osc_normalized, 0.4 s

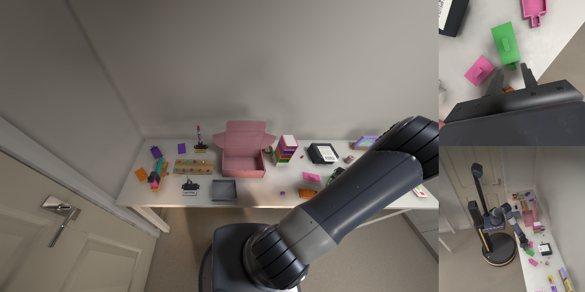R 358 -440 69, 19 -17 -97, -67 -74 0, 40. Base. Head 0 49. Camera 19 152 752, 66 0 -75, 0 -100 0

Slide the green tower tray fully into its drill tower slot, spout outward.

[-0.004, 0.007, -0.002, 0.000, 0.000, 0.000, 0.28, 0.000, 0.000, 0.000, 0.000, 0.000]
